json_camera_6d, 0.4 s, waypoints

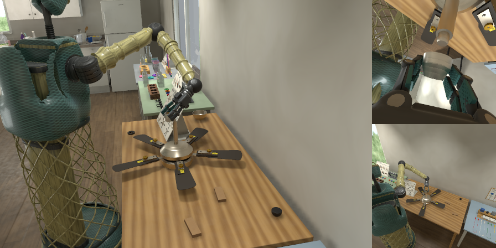R -99 -52 1764, -65 73 -23, 59 29 -75, 56. Base. Camera 1708, -4 -92 -39
{"arm": {"position": [-0.099, -0.052, 1.764], "rotation": [0.483, 0.619, 0.619, 0.592, 0.290, -0.752], "gripper": 0.056}, "base": [0.000, 0.000, 0.000]}

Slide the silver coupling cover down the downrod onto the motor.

{"arm": {"position": [-0.072, -0.056, 1.790], "rotation": [0.482, 0.620, 0.619, 0.592, 0.290, -0.752], "gripper": 0.048}, "base": [0.000, 0.000, 0.000]}
